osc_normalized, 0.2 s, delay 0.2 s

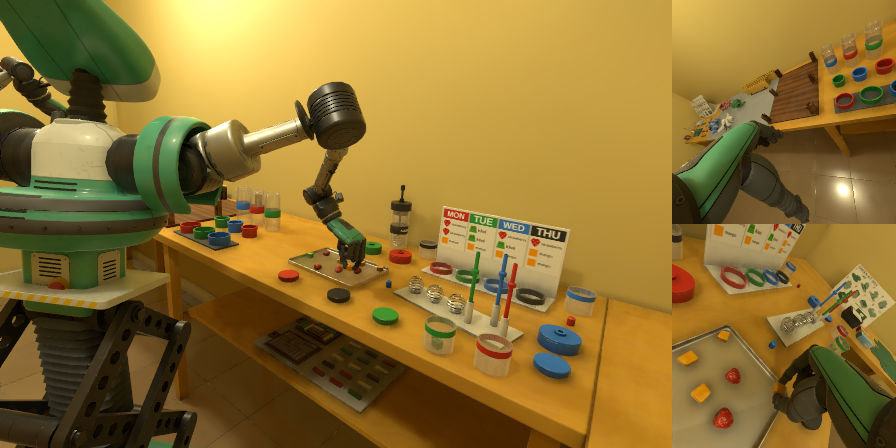R 320 -515 55, 0 0 -100, -31 -95 0, 4, tips 15 33 124, 16 60 125, 7 44 72, -10 41 64, -21 39 57. L 379 382 340, 0 0 -100, -100 0 0, 96, tips 15 12 123, 21 -106 124, 4 -106 125, -13 -107 122, -28 -104 102. Base. Camera -580 -591 408, 96 13 -25, 15 -99 5

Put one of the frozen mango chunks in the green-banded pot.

[-0.203, -0.155, 0.041, 0.007, 0.009, 0.039, 1.00, 0.000, 0.000, 0.000, 0.000, 0.000, 0.000, 0.000, 0.001, -0.009, 0.000, 0.000, -0.009, 0.003, -0.007, -0.003, 0.000, 0.000, 0.000, 0.000, 0.000, 0.000, -1.00, 0.000, 0.000, 0.000, 0.000, 0.000, 0.000, 0.000, 0.000, 0.000, 0.000, 0.000, 0.000, 0.000, 0.000, 0.000, 0.000, 0.000, 0.000]
